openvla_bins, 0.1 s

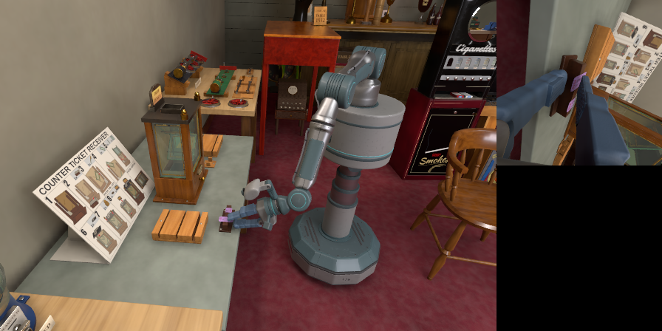R -58 184 1048, -92 30 27, -39 -80 -46, 20. Base. Camera 743, 2 -85 -52

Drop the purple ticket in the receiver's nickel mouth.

125 128 128 128 128 128 57 128 128 128
